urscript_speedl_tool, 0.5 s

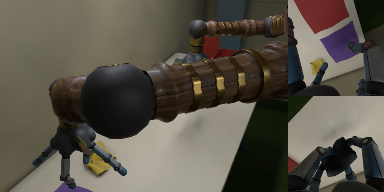R 220 641 1271, -1 100 0, -95 -1 31, 13, tips 0 -7 176, 52 0 179, 1 25 184, -53 0 179. L -232 640 703, 0 100 0, -19 0 -98, 89, tips 0 54 179, 146 0 157, 0 -54 179, -146 0 158. Base. Camera 870, -2 47 88, 100 4 0

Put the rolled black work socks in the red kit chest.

speedl(in_tool([-0.210, -0.057, -0.047, 0.00, 0.00, 0.13]), a=5) # right
rq_move(254) # right
set_thumb([0.000, 0.000, 0.000]) # right
set_index([0.000, 0.000, 0.000]) # right
set_middle([0.000, 0.000, 0.000]) # right
set_ring([0.000, 0.000, 0.000]) # right
speedl(in_tool([0.000, -0.001, 0.000, 0.00, 0.00, 0.00]), a=5) # left
rq_move(138) # left
set_thumb([0.000, 0.000, 0.000]) # left
set_index([0.000, 0.000, 0.000]) # left
set_middle([0.000, 0.000, 0.000]) # left
set_ring([0.000, 0.000, 0.000]) # left
set_base([0.000, 0.000, 0.000])
